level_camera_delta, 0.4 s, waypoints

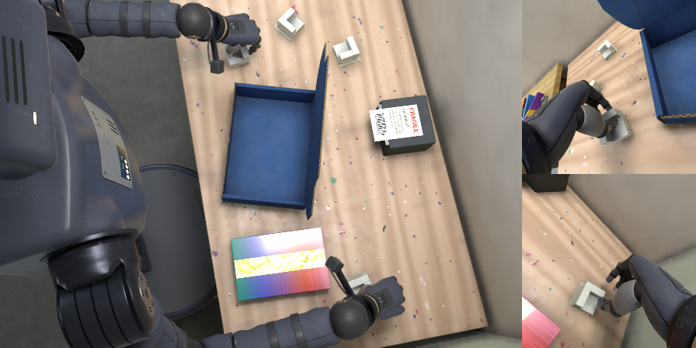R 258 1198 2, 0 100 0, 93 0 37, 20, tips 15 22 124, 16 71 125, 6 44 74, -10 40 66, -21 39 59. L -31 1211 571, -1 100 2, -95 0 -31, 3, tips 15 -34 124, 16 -60 125, 7 -44 65, -10 -41 57, -21 -40 52. Base. Camera 1266, 1 98 21, 100 -1 0

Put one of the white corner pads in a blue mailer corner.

R500500500500500500501t500500500i500500500m501500500r500500500l500500500 L541443434510519510497t501488496i502513496m500499498r499499499l500499499 B500500500
